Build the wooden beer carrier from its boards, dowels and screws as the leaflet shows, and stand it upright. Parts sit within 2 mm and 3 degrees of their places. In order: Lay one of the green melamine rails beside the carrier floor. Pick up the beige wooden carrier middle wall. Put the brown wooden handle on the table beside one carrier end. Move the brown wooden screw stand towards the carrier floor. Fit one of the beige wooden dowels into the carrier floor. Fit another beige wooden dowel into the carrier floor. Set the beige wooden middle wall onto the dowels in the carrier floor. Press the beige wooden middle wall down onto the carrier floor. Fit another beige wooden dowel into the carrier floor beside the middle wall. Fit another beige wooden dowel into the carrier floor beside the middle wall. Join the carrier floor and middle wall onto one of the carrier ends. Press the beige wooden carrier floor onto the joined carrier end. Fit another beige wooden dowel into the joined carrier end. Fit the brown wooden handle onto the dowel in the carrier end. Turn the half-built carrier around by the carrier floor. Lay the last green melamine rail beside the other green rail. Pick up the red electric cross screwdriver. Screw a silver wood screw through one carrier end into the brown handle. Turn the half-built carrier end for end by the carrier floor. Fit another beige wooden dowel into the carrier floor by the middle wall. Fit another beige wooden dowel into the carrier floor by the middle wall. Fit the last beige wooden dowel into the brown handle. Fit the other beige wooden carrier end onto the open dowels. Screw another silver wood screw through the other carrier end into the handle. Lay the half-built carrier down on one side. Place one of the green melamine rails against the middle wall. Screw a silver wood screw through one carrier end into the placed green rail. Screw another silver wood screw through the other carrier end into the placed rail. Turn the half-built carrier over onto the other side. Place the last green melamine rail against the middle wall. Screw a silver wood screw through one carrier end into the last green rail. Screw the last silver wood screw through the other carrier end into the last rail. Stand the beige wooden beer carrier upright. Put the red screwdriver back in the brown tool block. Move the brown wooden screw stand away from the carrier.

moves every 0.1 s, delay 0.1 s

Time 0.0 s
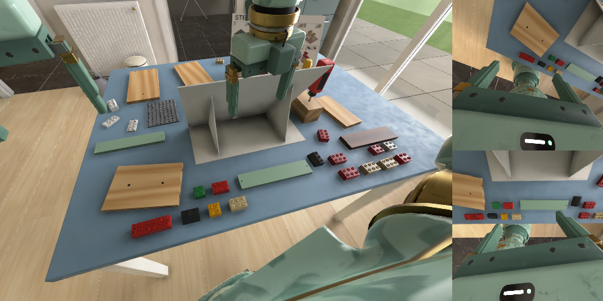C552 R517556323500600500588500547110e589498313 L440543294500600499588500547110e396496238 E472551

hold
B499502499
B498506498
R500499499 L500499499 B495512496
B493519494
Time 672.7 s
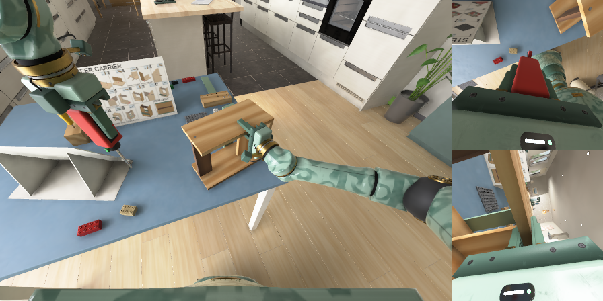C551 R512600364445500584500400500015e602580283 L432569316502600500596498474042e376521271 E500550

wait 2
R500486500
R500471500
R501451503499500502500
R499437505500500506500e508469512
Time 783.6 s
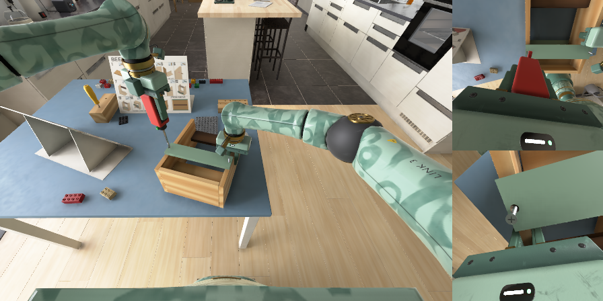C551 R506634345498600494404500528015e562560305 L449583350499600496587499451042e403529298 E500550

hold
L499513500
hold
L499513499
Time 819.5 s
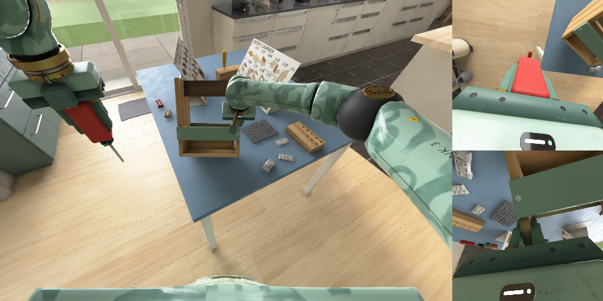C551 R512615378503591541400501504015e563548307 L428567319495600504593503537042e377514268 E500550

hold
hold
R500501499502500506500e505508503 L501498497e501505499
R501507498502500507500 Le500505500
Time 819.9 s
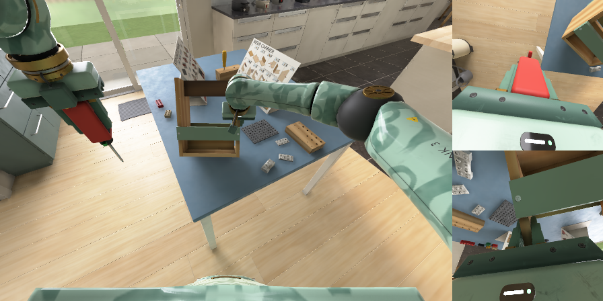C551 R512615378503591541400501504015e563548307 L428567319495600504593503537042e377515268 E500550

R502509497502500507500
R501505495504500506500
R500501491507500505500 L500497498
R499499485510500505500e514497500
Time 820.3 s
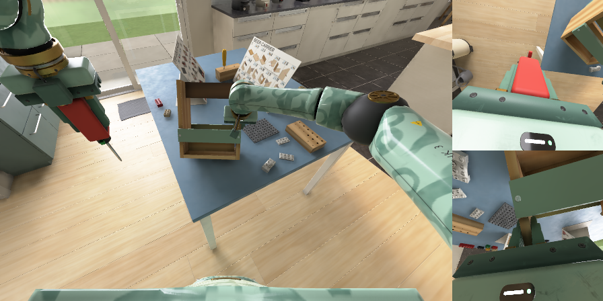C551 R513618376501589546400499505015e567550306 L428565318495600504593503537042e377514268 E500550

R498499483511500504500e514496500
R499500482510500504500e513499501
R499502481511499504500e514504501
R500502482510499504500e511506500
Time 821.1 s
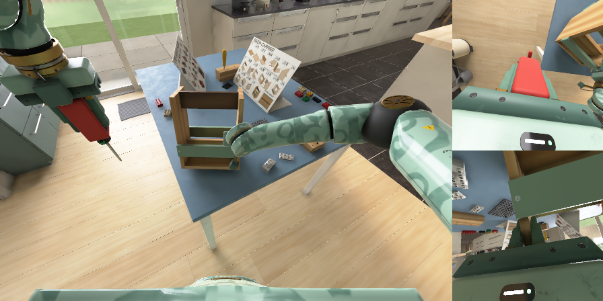C551 R513621363502569572400499505015e574551305 L428565318495600504593503537042e377514268 E500550

R499505486508500504500e502515497
R499504488506500504500e502514497
R499504490505500504500e500510498
R499504490505499504500e499511498
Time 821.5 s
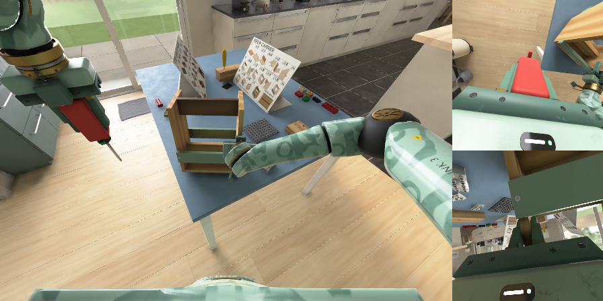C551 R513624358503558582400498505015e574557304 L428565318495600504593503537042e377514268 E500550

R499504490505499504500e500512497
R499504491505499504500e500512497
R499504491505499504500e499511497
R499503492504499504500e500510497
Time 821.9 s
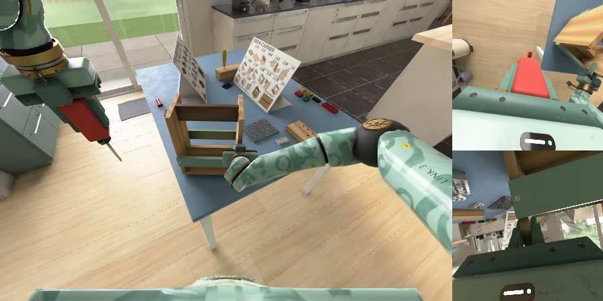C551 R513625355503551586400498505015e574561303 L428565318495600504593503537042e377514268 E500550

R499501495e501505498
Re501501499
hold
R499499498
hold
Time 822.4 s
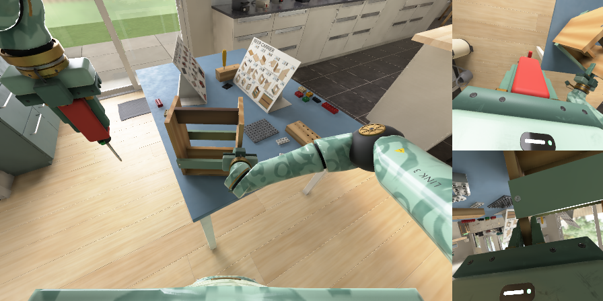C551 R512627354503547588400499504015e573564302 L428565318495600504593503537042e377514268 E500550

R499502499497499500522
hold
hold
hold
R501498498
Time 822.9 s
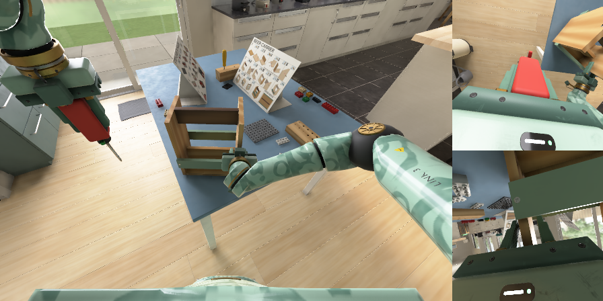C551 R512627354503549587400499504037e573563303 L428565318495600504593503537042e377514268 E500550

R500493489
R499489479
R499486473
R500485472
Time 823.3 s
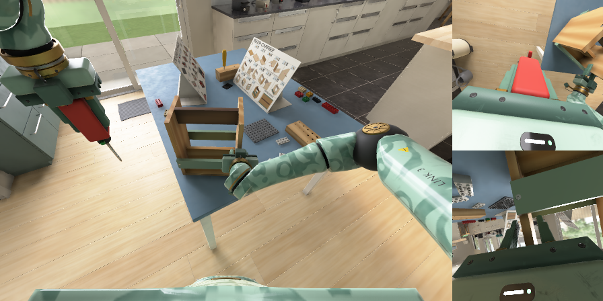C551 R512625350502550587400499504037e575564302 L428565318495600504593503537042e377514268 E500550

R500484472
R500484471
R504482469498501500500
R510481470495501500500
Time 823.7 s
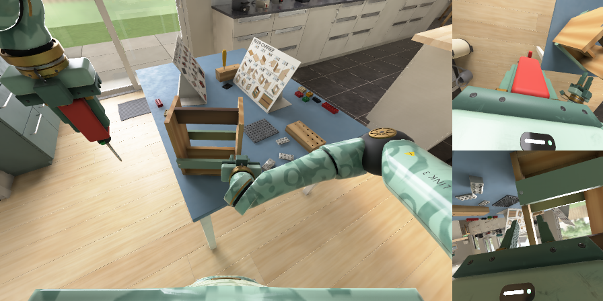C551 R512617336502550586400499503037e579567300 L428565318495600504593503537042e377514268 E500550

R521482478489500500500
R531484487484500500500
R536485492482500500500
R537485492482501500500
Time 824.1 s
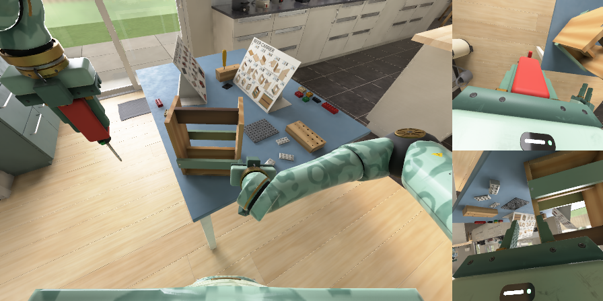C551 R522610328502565576400498503037e593559298 L428565318495600504593503537042e377514268 E500550

R537485492482501499500
R537484491481500500500
R537484491481500500500
R537484491481500500500
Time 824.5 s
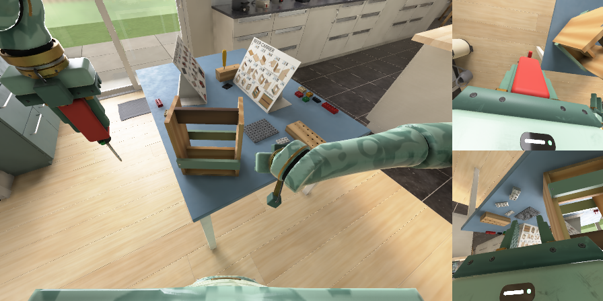C551 R537604325502582557400499504037e610548290 L428565318495600504593503537042e377514268 E500550

R537484491481500500500
R537483491481500500500
R537482491481501500500
R536482491481501501500
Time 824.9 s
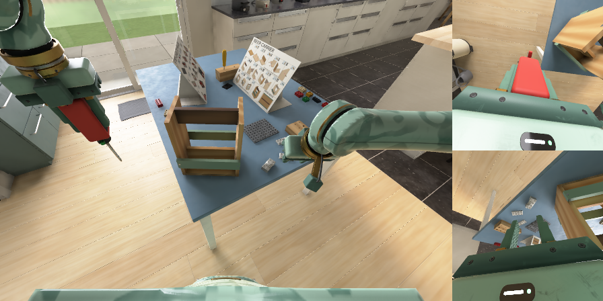C551 R550598321501593536400500504037e619541282 L428565318495600504593503537042e377514268 E500550

R536483491481500501500
R534483491482500500500
R528485492485500500500
R520489494489500500500
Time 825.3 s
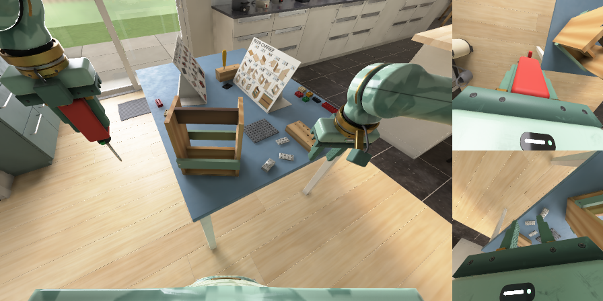C551 R566590317500600508400500504037e627535272 L428565318495600504593503537042e377514268 E500550

R512494497493500500500
hold
hold
hold
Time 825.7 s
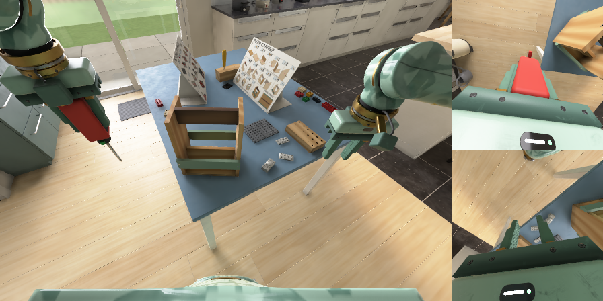C551 R570588316500600500400500504037e627535271 L428565318495600504593503537042e377514268 E500550

B501498501
B502493504
B503485508
B505477513
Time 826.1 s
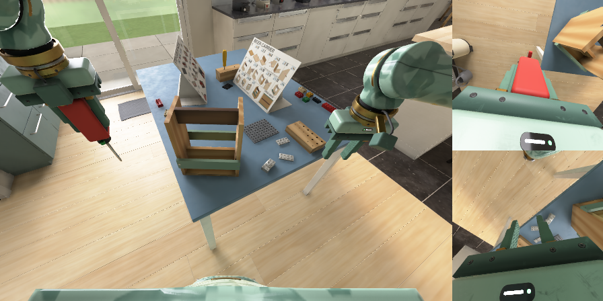C551 R571588316500600500400500504037e628534271 L428565318495600504593503537042e377514268 E500550

B508469517
B510462521
B512456525
B513450528
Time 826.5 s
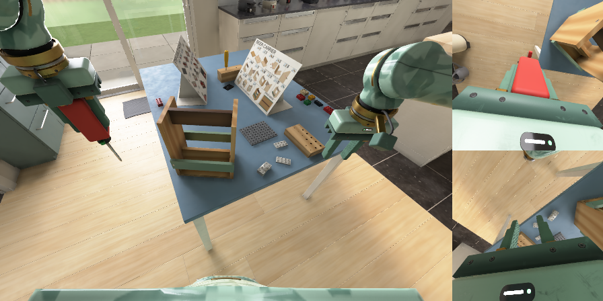C551 R571588316500600500400500504037e630534273 L428565318495600504593503537042e379514267 E500550

B514444531
B516439534
B518435536
B518433537
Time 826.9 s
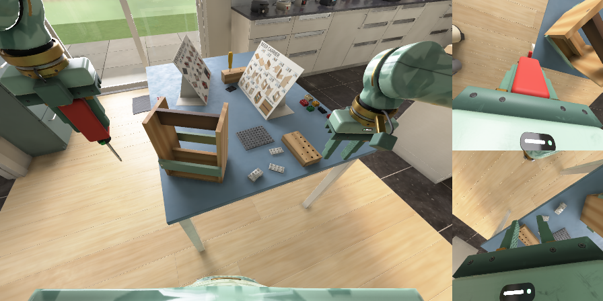C551 R571588316500600500400500504037e628534271 L428565318495600504593503537042e377514268 E500550

B518432538
B519430539
B519430539
B519431538
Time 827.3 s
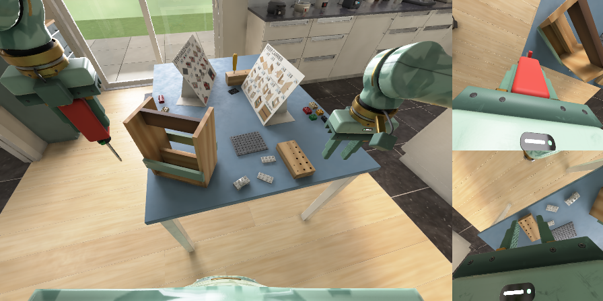C551 R571588316500600500400500504037e630534274 L428565318495600504593503537042e380514267 E500550

B518434536
B517436535
B516441533
B515445531
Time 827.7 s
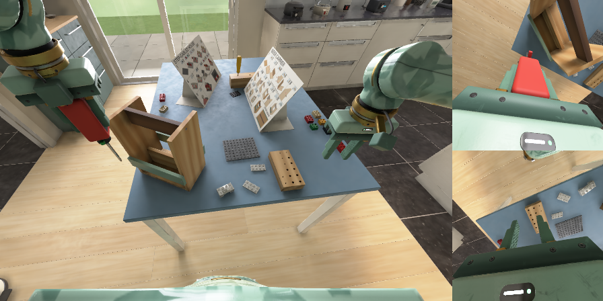C551 R570588316500600500400500504037e629534273 L428565318495600504593503537042e379514267 E500550

B513450528
B511456524
B509463520
B507471516
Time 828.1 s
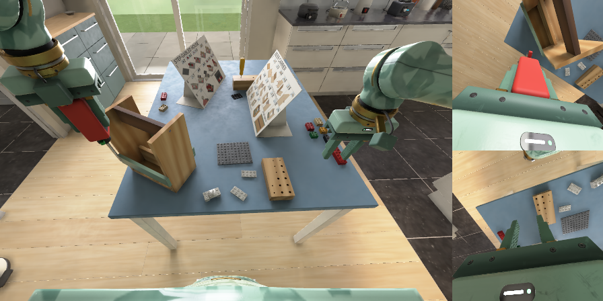C551 R570588316500600500400500504037e627534271 L428565318495600504593503537042e376514268 E500550

B506479512
B504486508
hold
hold
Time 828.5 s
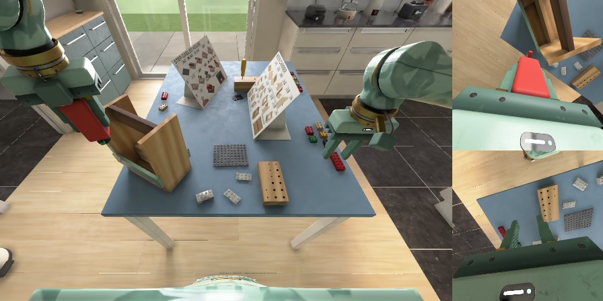C551 R570588316500600500400500504037e627534271 L428565318495600504593503537042e377514268 E500550

hold
hold
hold
hold
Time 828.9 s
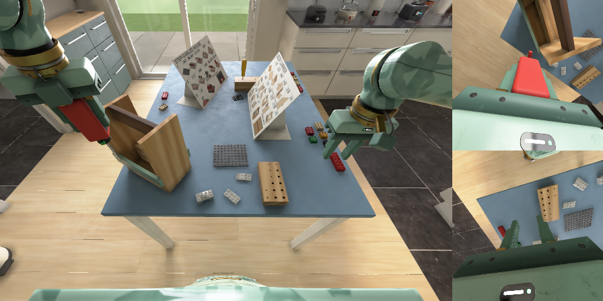C551 R570588316500600500400500504037e628534271 L428565318495600504593503537042e377514268 E500550

hold
hold
R493512504500500500540
R487525510500499500540
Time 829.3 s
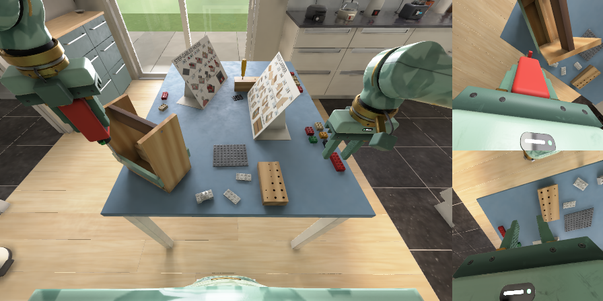C551 R570588316500600500400500504037e627534271 L428565318495600504593503537042e377514268 E500550

R480536515500499500540
R476543517500499500533
R474547518500499500500
R474548518
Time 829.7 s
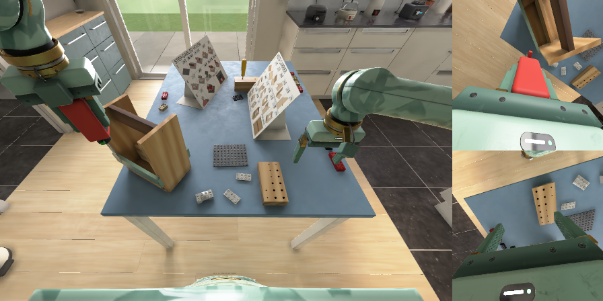C551 R561604323500600499400500502110e618544282 L428565318495600504593503537042e377514268 E500550

R474548518501499500500
R474548518501498500500
R477548517
R481548514
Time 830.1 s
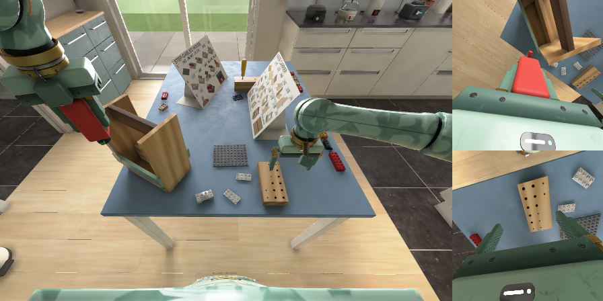C551 R550625331501600498400501500110e606556291 L428565318495600504593503537042e377514268 E500550

R488542508501499501500
R495532503
R500518500
hold
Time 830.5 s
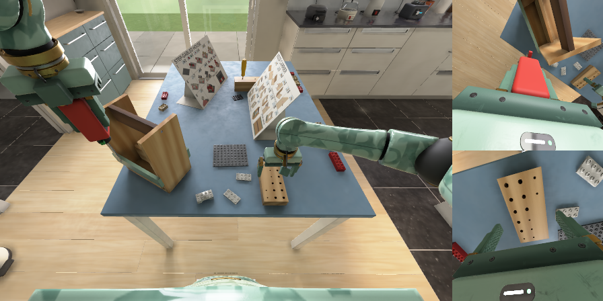C551 R546640334500600498400500500110e601563292 L428565318495600504593503537042e377514268 E500550

R500500500501500500500
hold
R500501500
R499511501
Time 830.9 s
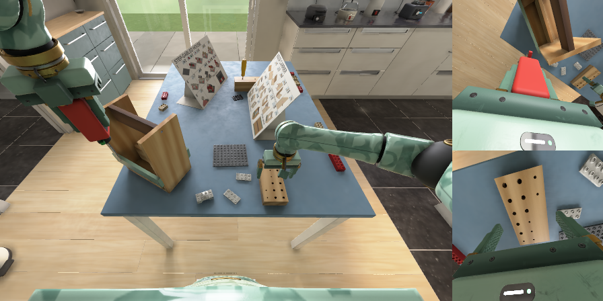C551 R546641334500600499400500500110e601564292 L428565318495600504593503537042e377514268 E500550

R499520502501500500500
R499523501
R500521500
R500520500e494508500
